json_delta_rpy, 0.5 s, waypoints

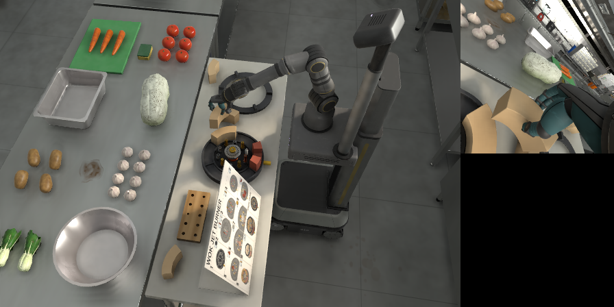R 514 98 168, 0 0 -100, 93 -37 0, 31, tips 13 17 105, 17 61 105, 3 60 106. Base. Camera 252 1232 1560, 10 -55 -83, -99 -16 -1

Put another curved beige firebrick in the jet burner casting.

{"arm": {"position": {"x": 22.2, "y": 134.2, "z": 5.9}, "rotation": {"roll": 0.3, "pitch": 0.0, "yaw": 20.2}, "grip": 0.21, "thumb": {"thumb_x": 1.8, "thumb_y": 26.1, "thumb_z": -8.2}, "index": {"index_x": -0.5, "index_y": -17.5, "index_z": -5.0}, "middle": {"middle_x": 0.6, "middle_y": -10.4, "middle_z": -3.2}}, "base": {"forward": -0.1, "left": -0.6, "turn_left": 0.0}}
